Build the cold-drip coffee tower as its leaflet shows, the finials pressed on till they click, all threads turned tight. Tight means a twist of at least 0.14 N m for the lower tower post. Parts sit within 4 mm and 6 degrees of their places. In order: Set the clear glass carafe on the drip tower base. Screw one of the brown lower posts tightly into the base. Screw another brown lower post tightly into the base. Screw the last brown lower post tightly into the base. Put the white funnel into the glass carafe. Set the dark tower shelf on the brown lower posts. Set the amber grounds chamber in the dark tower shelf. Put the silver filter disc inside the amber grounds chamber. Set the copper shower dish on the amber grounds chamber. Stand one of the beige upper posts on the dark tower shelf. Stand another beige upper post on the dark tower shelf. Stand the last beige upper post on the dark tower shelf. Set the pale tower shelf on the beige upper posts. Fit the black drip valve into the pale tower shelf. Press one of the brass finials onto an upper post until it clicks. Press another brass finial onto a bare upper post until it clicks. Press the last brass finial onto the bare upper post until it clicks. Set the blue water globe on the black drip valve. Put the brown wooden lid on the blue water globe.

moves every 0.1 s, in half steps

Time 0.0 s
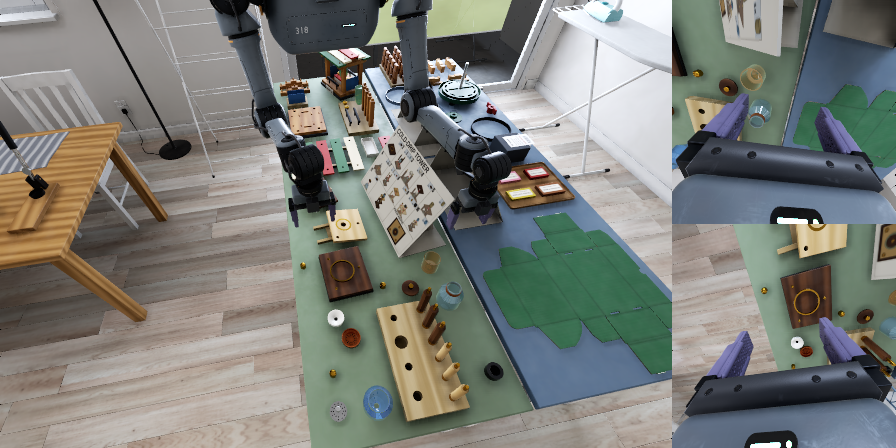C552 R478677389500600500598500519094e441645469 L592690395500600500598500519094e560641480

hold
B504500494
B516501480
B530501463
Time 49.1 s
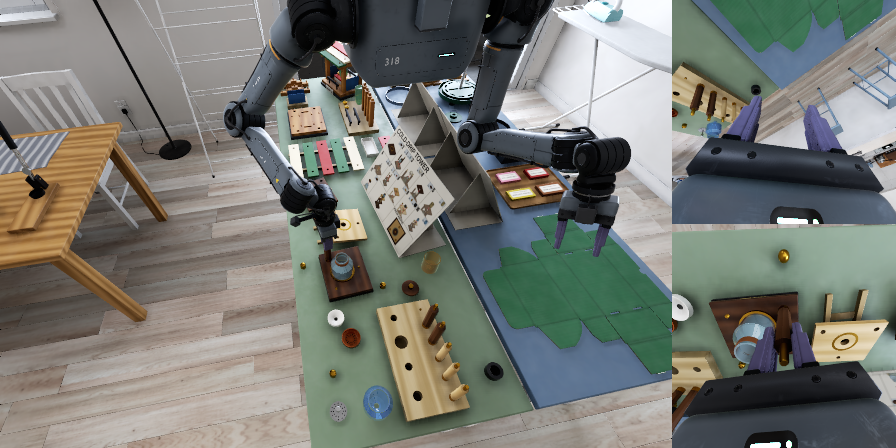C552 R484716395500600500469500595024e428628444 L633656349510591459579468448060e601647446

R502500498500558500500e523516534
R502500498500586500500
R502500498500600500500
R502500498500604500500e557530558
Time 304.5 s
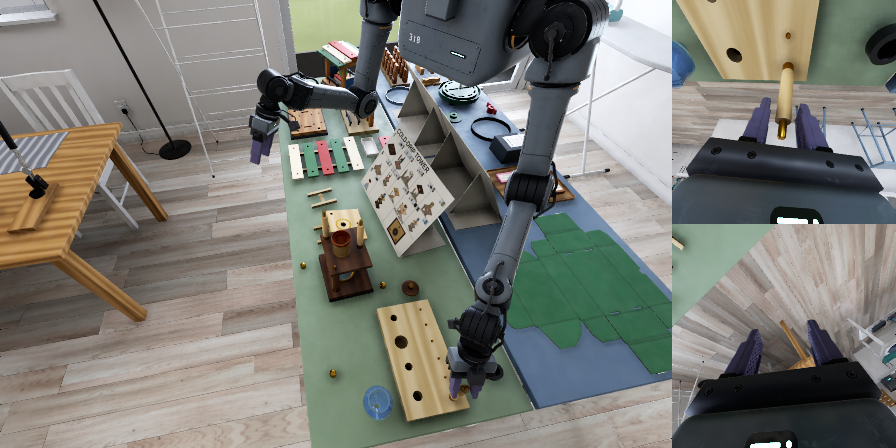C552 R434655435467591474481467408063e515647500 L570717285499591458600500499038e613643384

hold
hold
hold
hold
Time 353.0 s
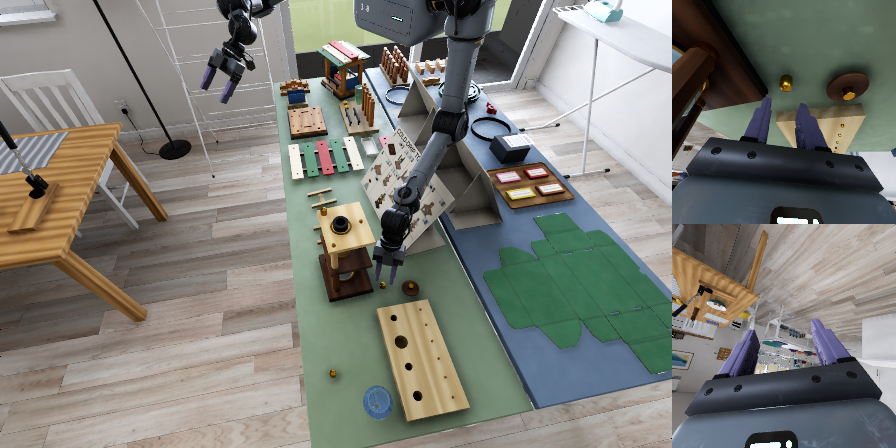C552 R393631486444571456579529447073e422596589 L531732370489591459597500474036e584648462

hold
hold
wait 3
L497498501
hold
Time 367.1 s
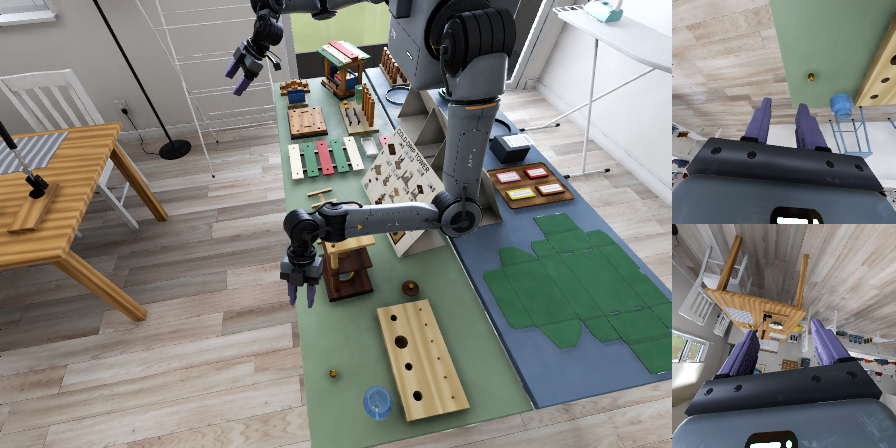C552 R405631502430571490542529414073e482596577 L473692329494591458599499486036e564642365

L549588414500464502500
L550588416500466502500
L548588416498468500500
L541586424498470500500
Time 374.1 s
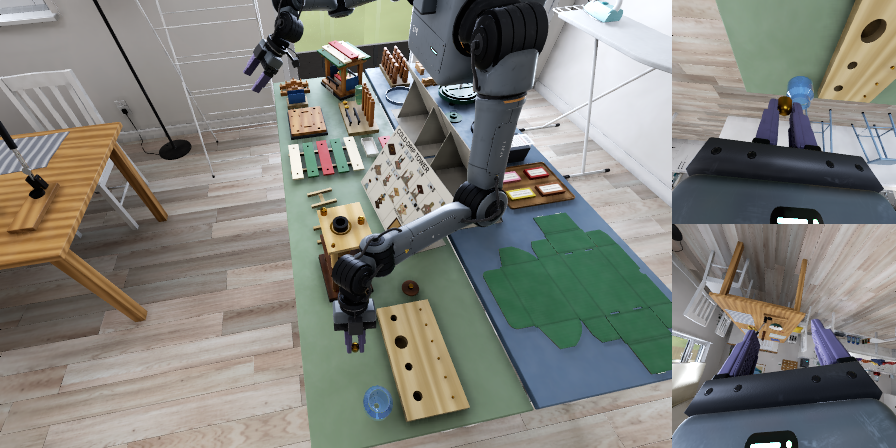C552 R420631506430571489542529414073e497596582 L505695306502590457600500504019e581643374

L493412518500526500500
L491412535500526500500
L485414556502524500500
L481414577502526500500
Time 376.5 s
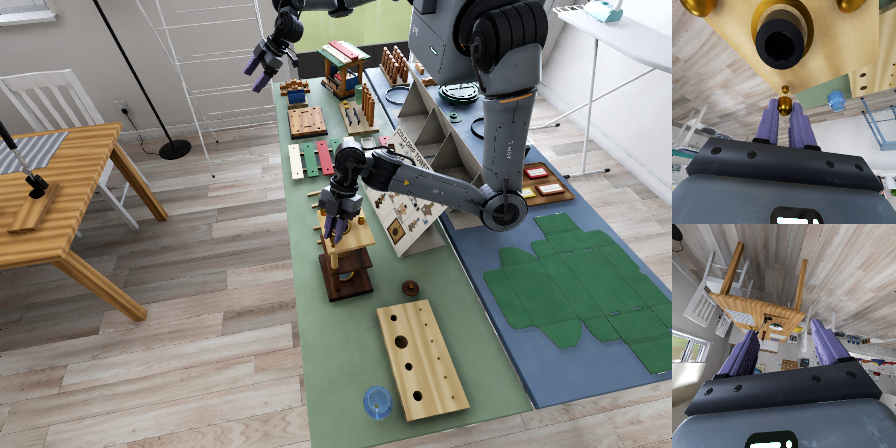C552 R420631506430571490542529414073e497596582 L491667365479590463587500450019e589640368

hold
hold
L498502500
L498506500
L500510500
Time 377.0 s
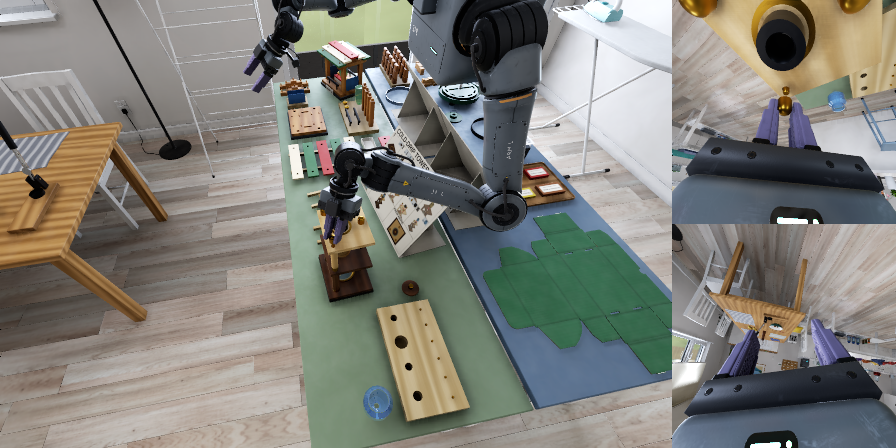C552 R420631506430571490542529414073e497596582 L491668365479590463587500450019e589640368

L500510500500500498500
L500510500
L498510500
L500512500
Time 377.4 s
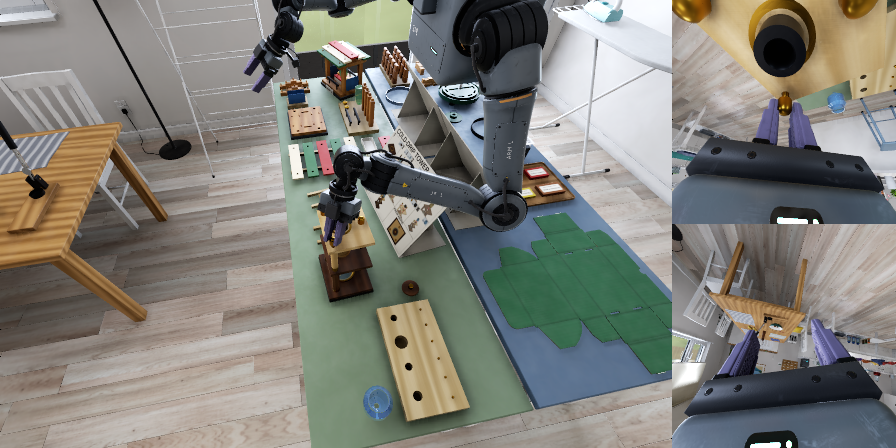C552 R420631506430571490542529414073e497596582 L491670366479591463587499450019e589639368

L500512500
L500510500
L500510500
L500512500
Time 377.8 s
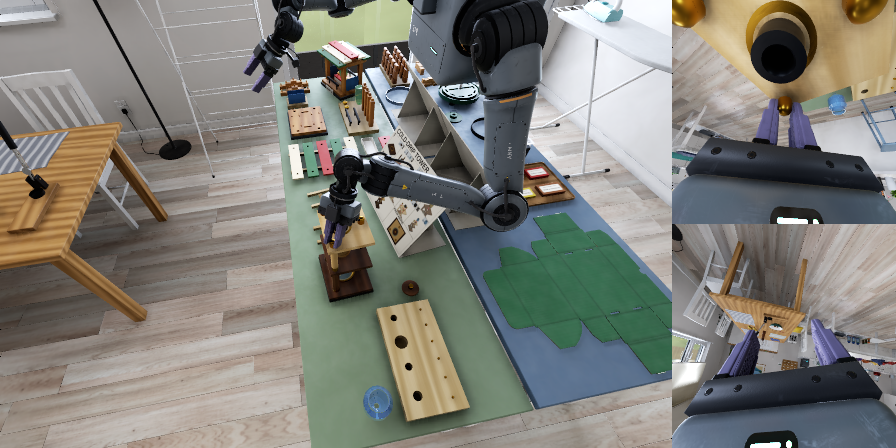C552 R420631506430571490542529414073e497596582 L491673365479591463587499450019e590639368

L500512500
L500512500
L502518502
L502522502
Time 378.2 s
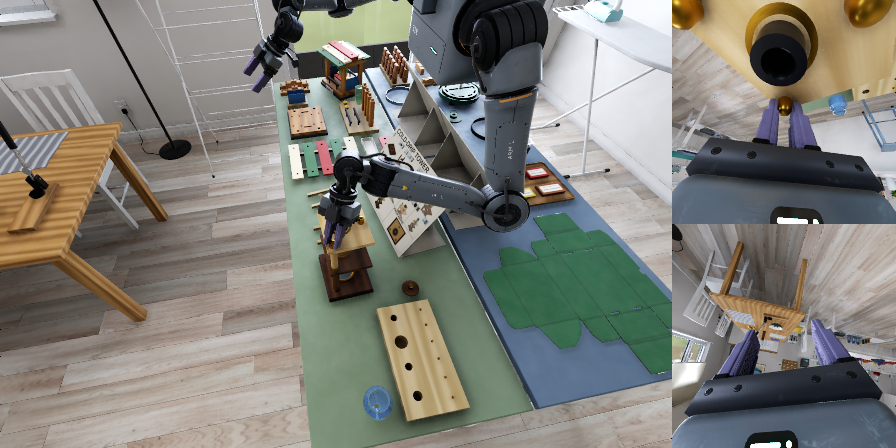C552 R420631506430570489542529414073e497596582 L491673365479590462587500450019e590639367

L500498500
L502496502
L500498500
hold
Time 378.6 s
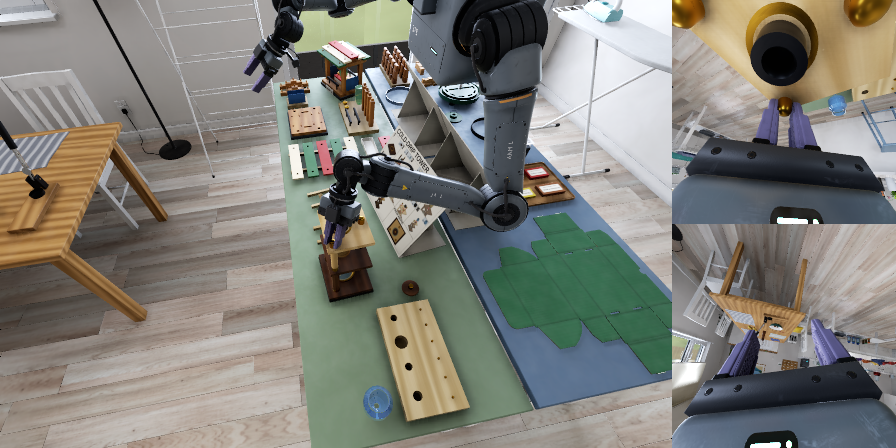C552 R420631506430571490542529414073e497596582 L491673366479591463587500450019e590639368

hold
hold
L500496500
L500492500
hold
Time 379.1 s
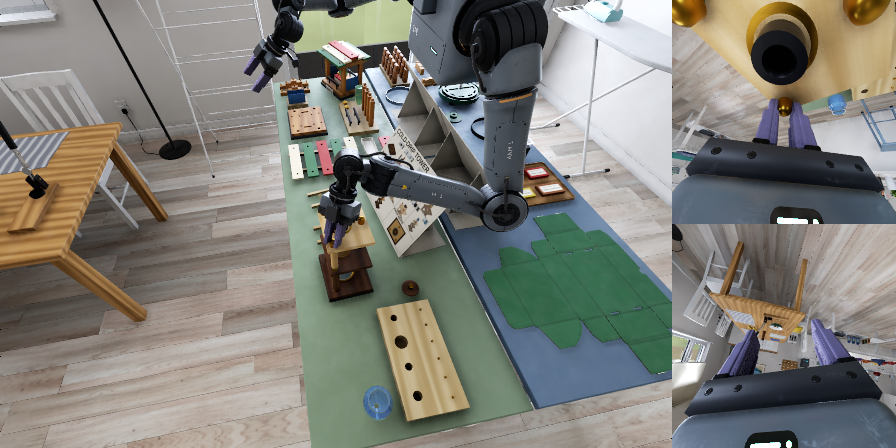C552 R420631506430571490542529414073e497596582 L491672366479590463587499450019e589639368

hold
hold
L500502500
L500506500
hold
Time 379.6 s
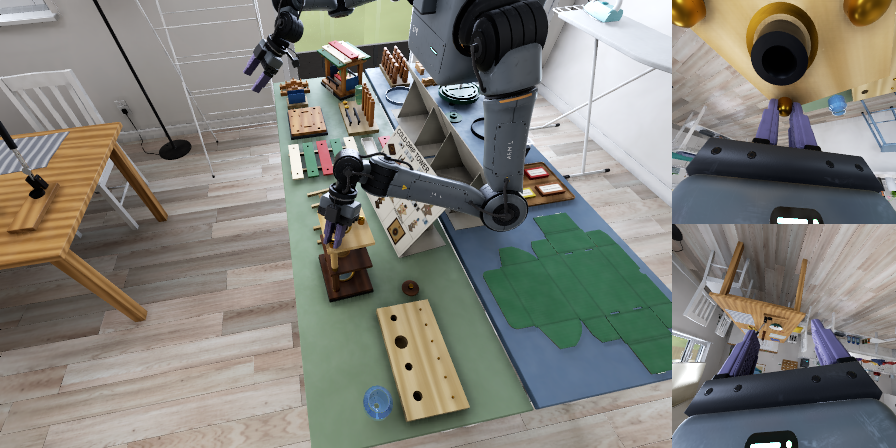C552 R420631506430571490542529414073e497596582 L491673366479591463587500450019e589639368

hold
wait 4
L502500500
hold
hold
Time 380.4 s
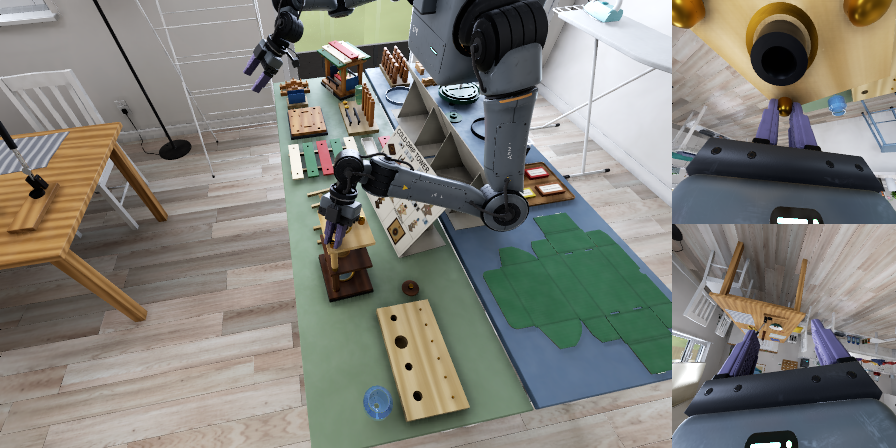C552 R420631506430571490542529414073e497596582 L491673366479591463587500450019e590639368

hold
L500500500500500500513
hold
hold
hold
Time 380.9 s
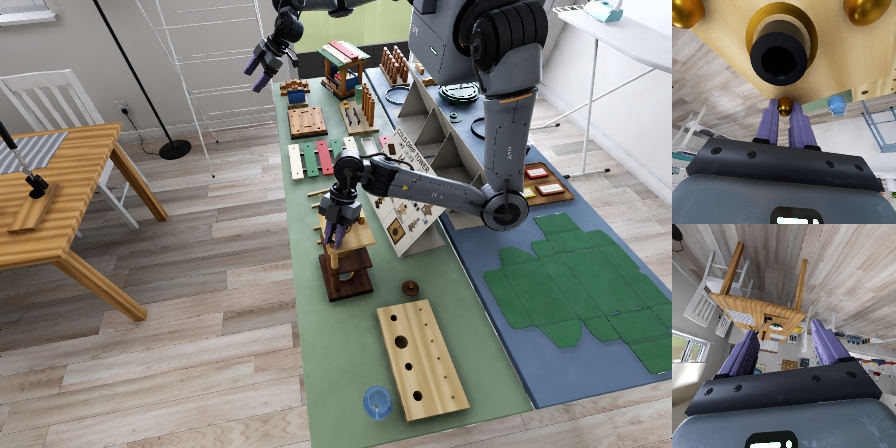C552 R420631506430571490542529414073e497596582 L491673366479591463587500450020e590639368

hold
hold
hold
hold
L500488500500500500538
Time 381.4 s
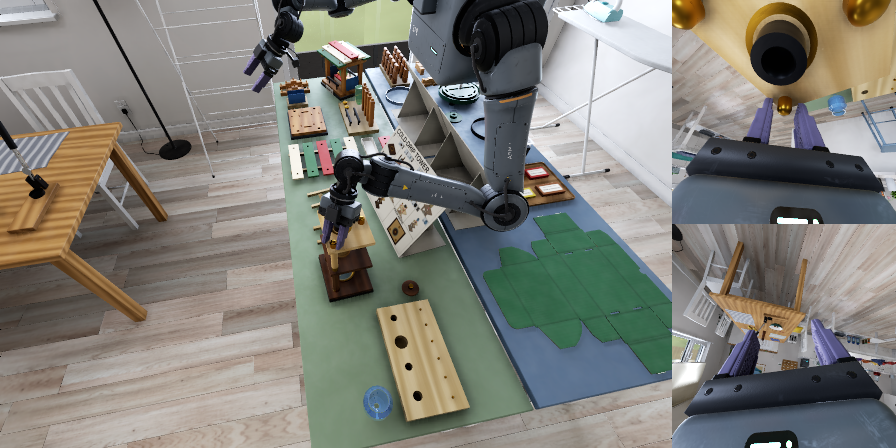C552 R420631506430571490542529414073e497596582 L491673366479591463587500450032e590639368

L500476500
L500472498
L501474496
L505484483
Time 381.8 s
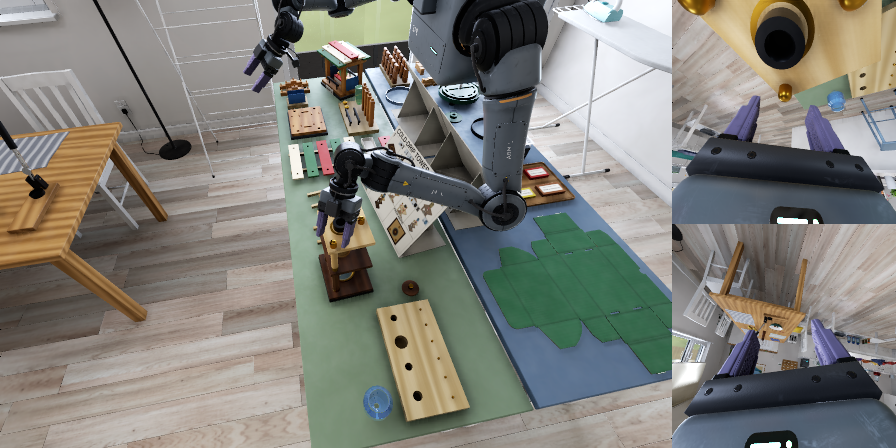C552 R420631506430571490542529414073e497596582 L491667365479591463587500450070e589640369

L510494467
L517500445
L523500426
L528500410
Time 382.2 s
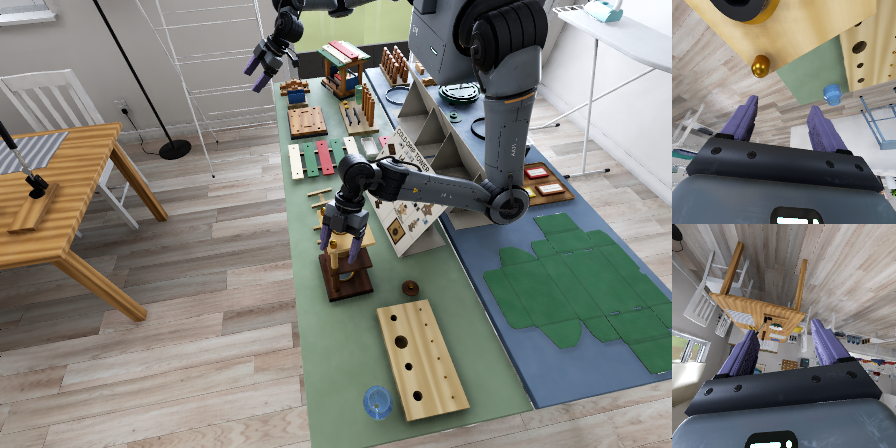C552 R420631506430571490542529414073e497596582 L496666351479591464587500450070e593642375

L532500399
L533502395
L533506393
L533522393
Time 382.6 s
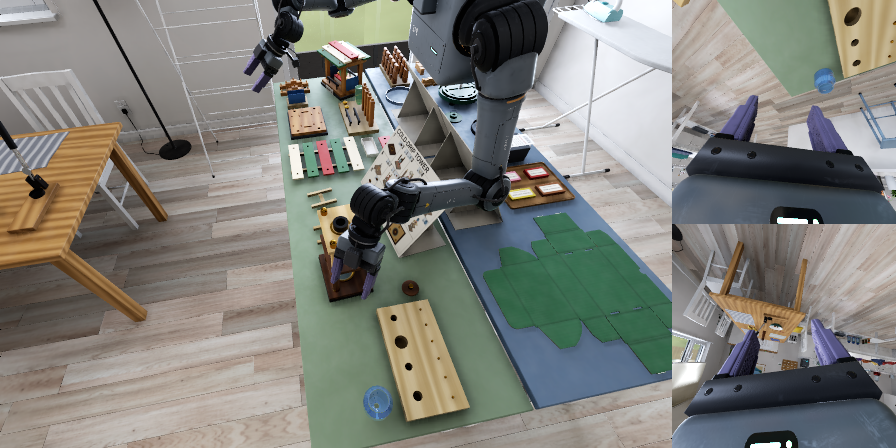C552 R420631506430571490542529414073e497596582 L503668328479591464587500450070e590646390

L533542395
L533562395
L533578395
L531586395
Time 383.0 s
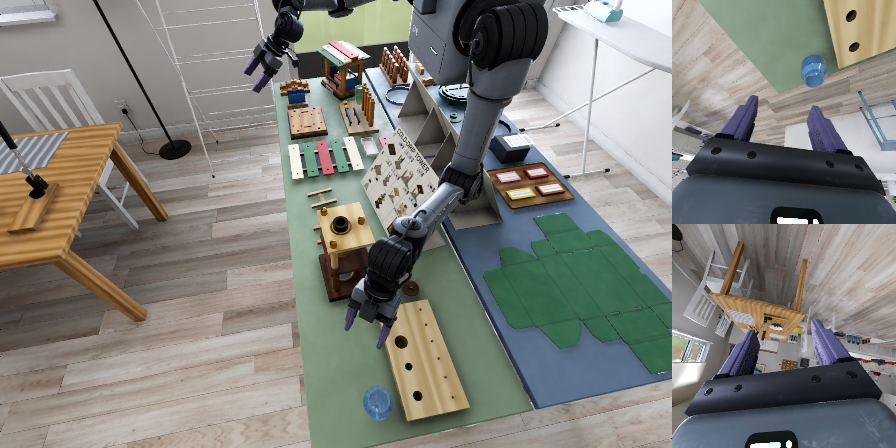C552 R420631506430570490542529414073e497596582 L511683305479591464587500450070e576649397

L531588395
L529588402
L525586415
L520582437
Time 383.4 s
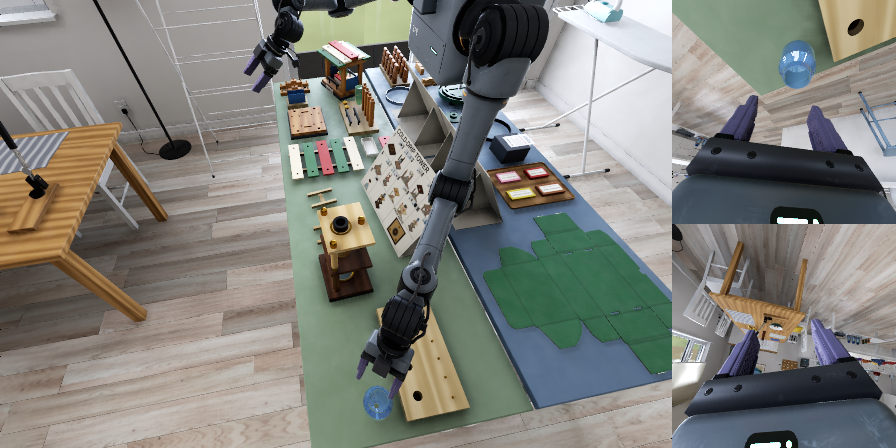C552 R420631506430570490542529414073e497596582 L517703285479591464587500450070e567647388

L511574457
L505556476
L500532490
L500514498
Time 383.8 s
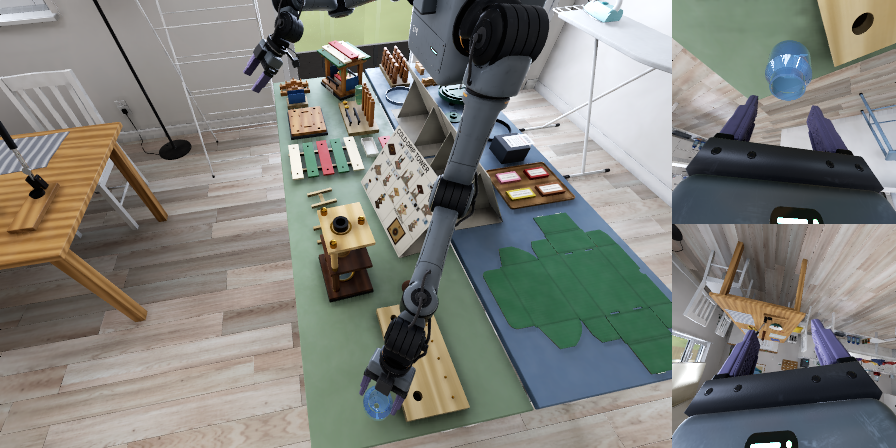C552 R420631506430571490542529414073e497596582 L518713280479591463587500450070e566645381

L500504500
hold
hold
L500508500
L500520500500500502500
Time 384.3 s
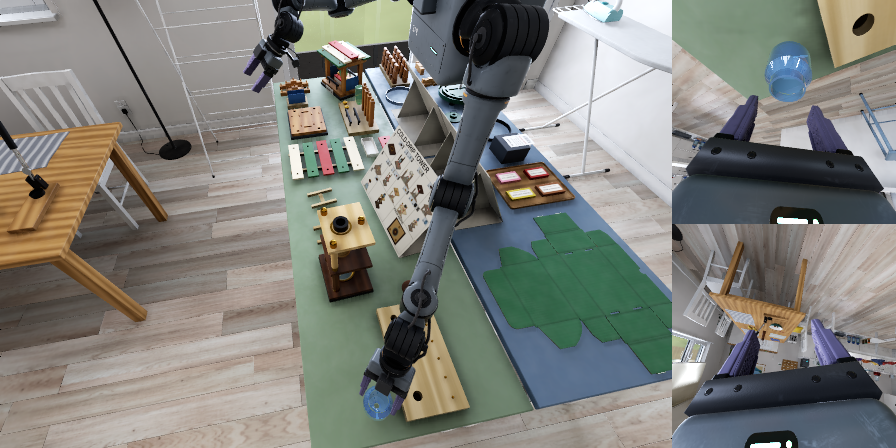C552 R420631506430571490542529414073e497596582 L518714280479591463587500450070e566645381

L500534500
L502542502
L502536502
L500524500
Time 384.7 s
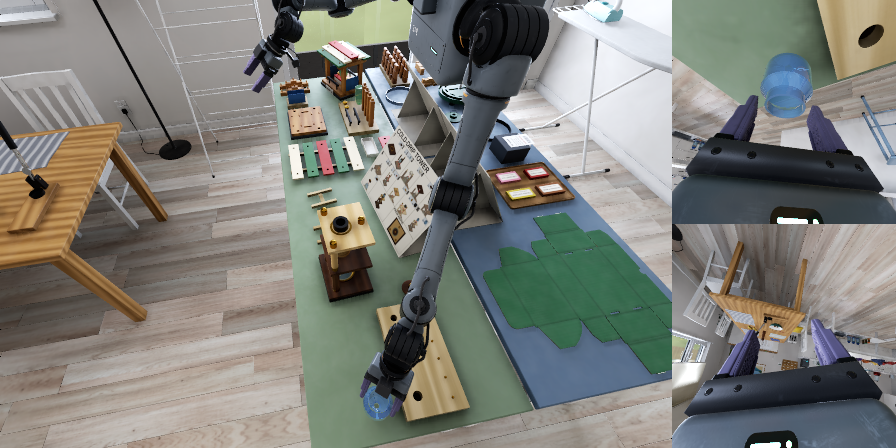C552 R420631506430571490542529414073e497596582 L519722281479591463587501450070e565644379

L498510500
L500502500
hold
hold
L500500500500500500460
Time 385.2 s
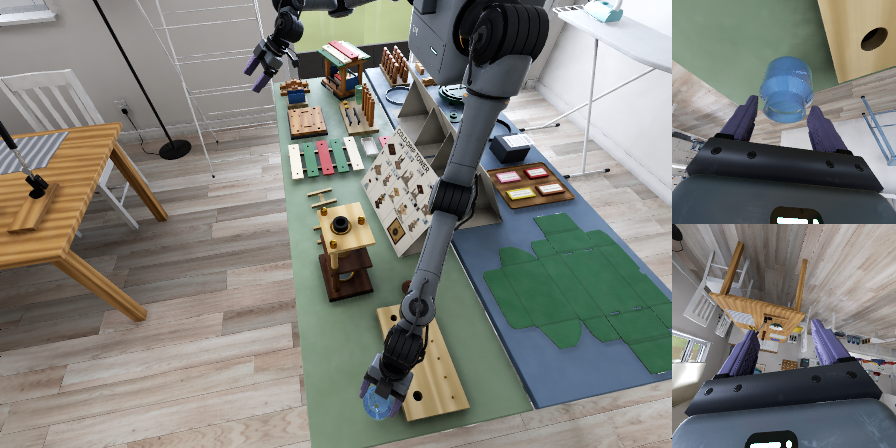C552 R420631506430571490542529414073e497596582 L519724280478591463587501450070e565644379

L500500500500500500460
L500500500500500500460
hold
L500500500500500500460
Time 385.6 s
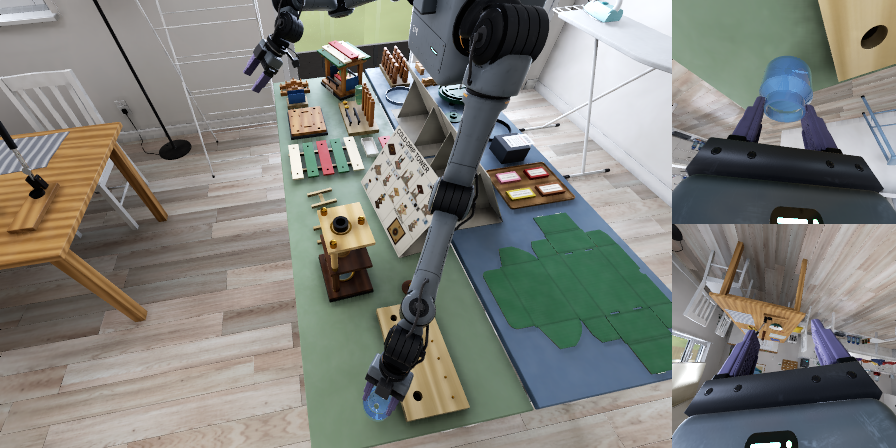C552 R420631506430571490542529414073e497596582 L519723280478590463587500450053e565644379

L500504502500500500490
L500504502500500500490
L500502502502500500490
hold
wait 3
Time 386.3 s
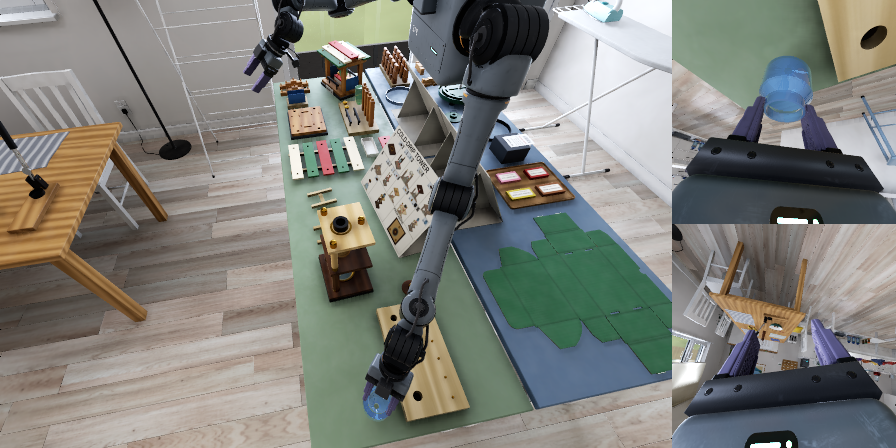C552 R420631506430571490542529414073e497596582 L519723280478590463587500450053e565644379

L500488502
L498470502
L498442498
L500426498
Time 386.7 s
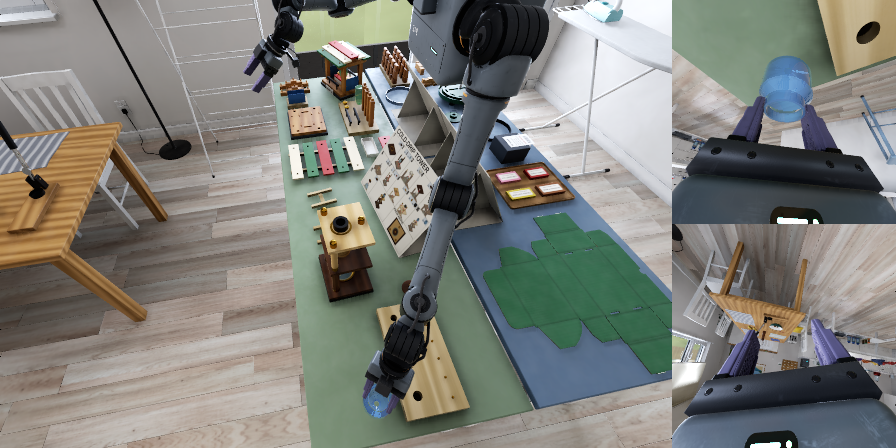C552 R420631506430571490542529414073e497596582 L518716281479591464587501450053e566645381

L502438498
L500458498
L498480500
L500494500
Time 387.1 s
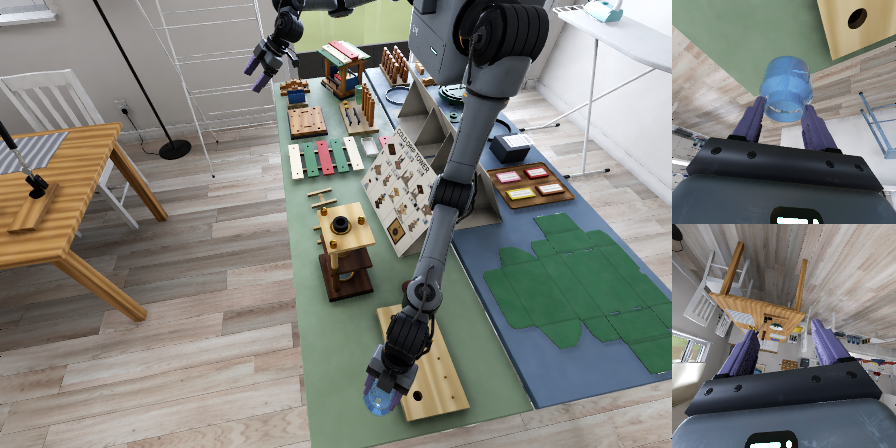C552 R420631506430571490542529414073e497596582 L518707281479591464587501450053e566645383

hold
hold
B499500500
B493500500
B482500500
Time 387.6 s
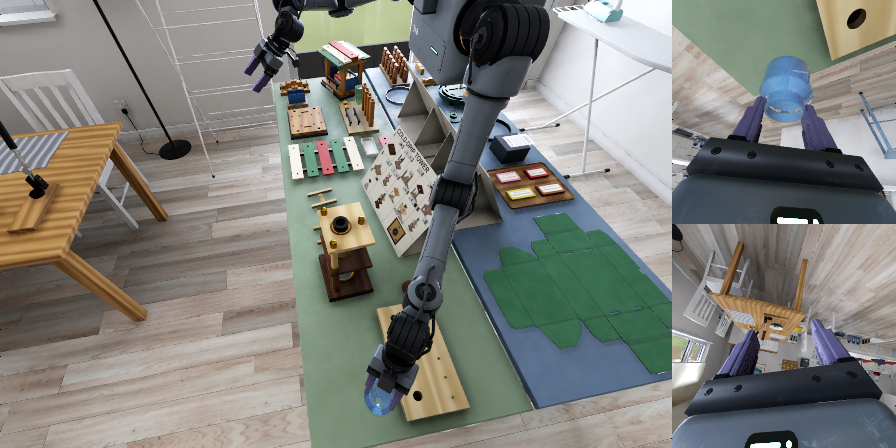C552 R421631507430570490542529414073e498596582 L519707281479591464587501450053e567645383

B469500500
B458500500
B449500500
B443500500
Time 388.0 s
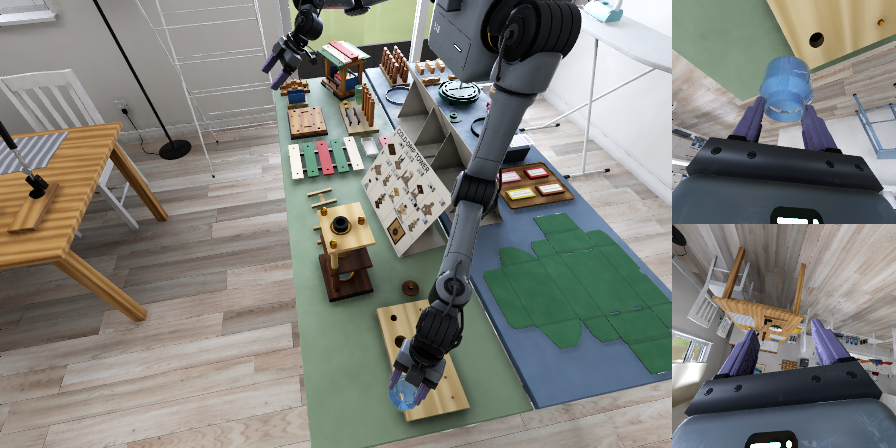C552 R438631510430571490542529414073e516596585 L536707284479591464587501450053e584645386

B439500501
B438500501
B440500500
B445500500
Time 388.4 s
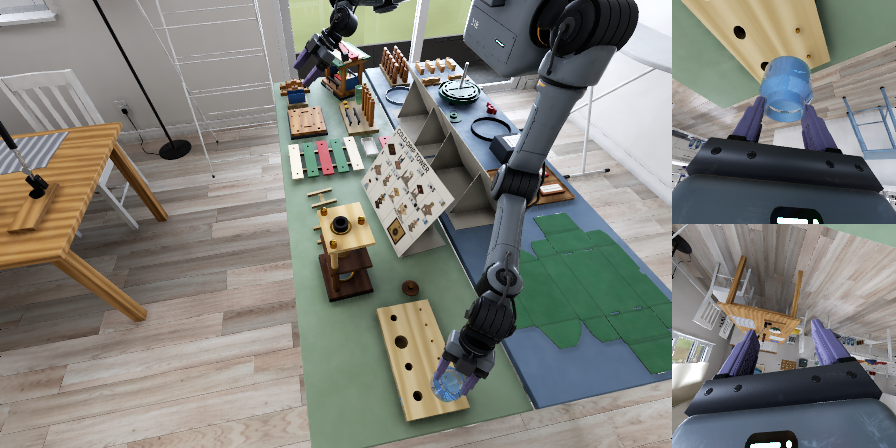C552 R466631515430571489543529414073e542596590 L564707289479591464587501451053e611645391

B452500500
B462501500
B473501500
B485500500
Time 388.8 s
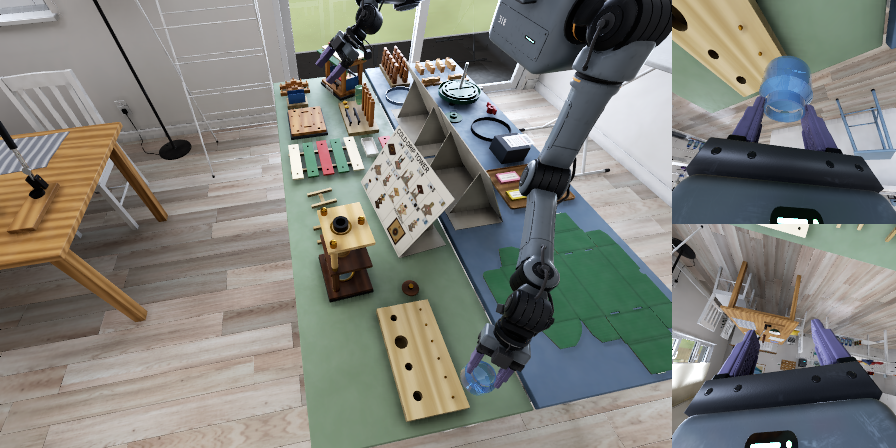C552 R482631518430571489543529414073e560596593 L581707292479591464587501451053e629645395

hold
hold
hold
hold
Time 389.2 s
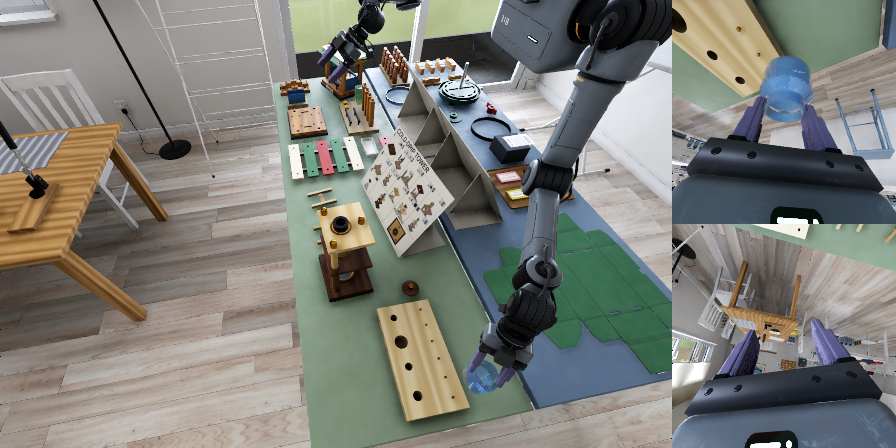C552 R484631518430570489542529414073e561596594 L582707293479591464587501451053e630645395

hold
hold
L491486508
L481468518
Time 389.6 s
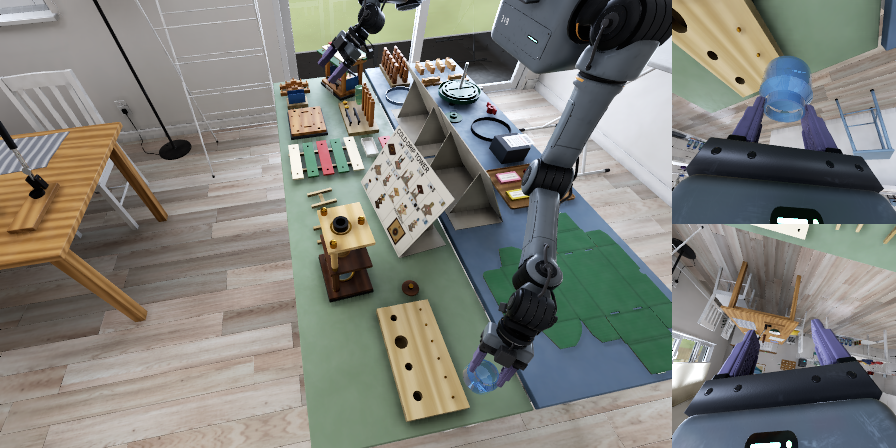C552 R484631518430571489542529414073e561596594 L582705293479591464587501451053e630645396

L466446535
L451426549
L436414564
L426408575
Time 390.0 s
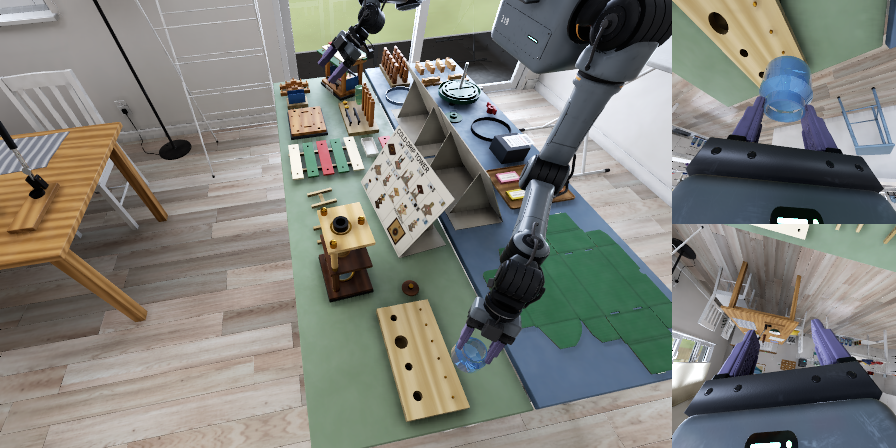C552 R484631518430571489542529414073e561596594 L572690304479591464587501451053e631647401

L421408582
L419408582
L419406582
L419406582
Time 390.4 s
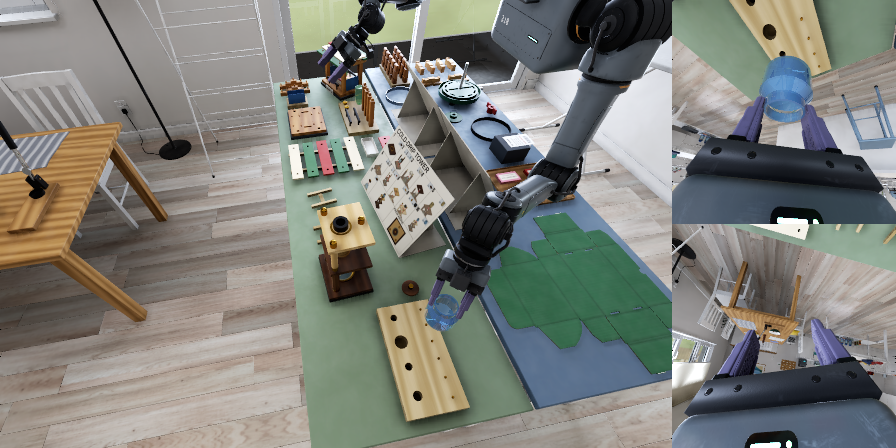C552 R484631518430571489542529414073e561596594 L554670322479591463587500451053e634646395

L419408582
L419408582
L421412582
L419420580
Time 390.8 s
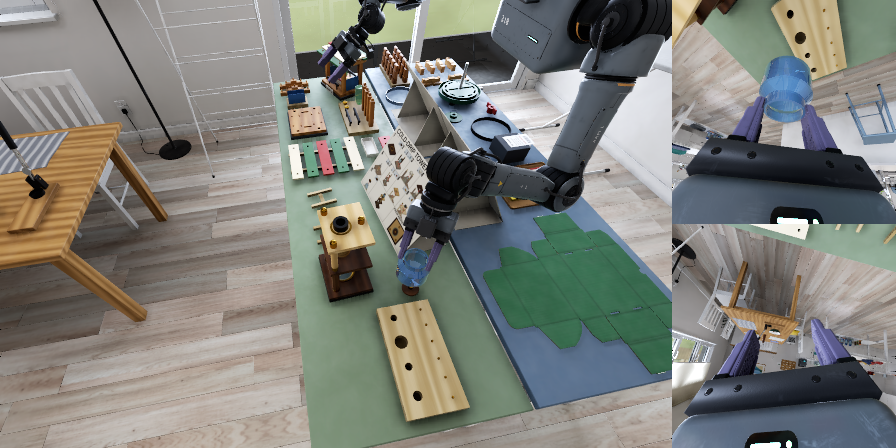C552 R484631518430571490542529414073e561596594 L538652338479591463587500451053e626640382

L419442580
L419464582
L421484582
L421494582
